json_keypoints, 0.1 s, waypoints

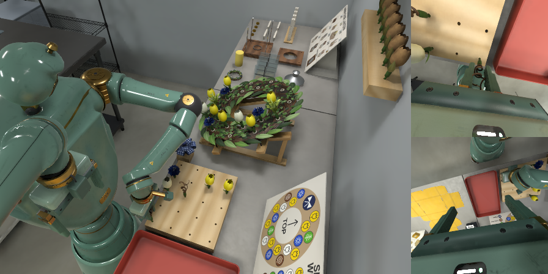R 308 -164 432, 0 0 -100, 0 100 0, 110. L 313 12 71, 0 1 -100, 1 -100 -1, 23. Base. Camera 662 -338 971, -24 62 -75, 94 35 -1
{"right": {"points": [307.7, -164.1, 552.0, 307.5, -229.2, 432.1, 307.5, -99.2, 432.0]}, "left": {"points": [312.8, 10.9, 191.4, 313.2, -9.3, 71.2, 312.8, 33.8, 71.7]}, "base": [0.0, 0.0, 0.000]}

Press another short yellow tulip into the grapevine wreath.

{"right": {"points": [307.4, -164.5, 551.5, 307.3, -229.6, 431.5, 307.3, -99.6, 431.4]}, "left": {"points": [311.8, 10.9, 211.1, 312.5, -9.1, 91.2, 311.9, 30.3, 91.0]}}
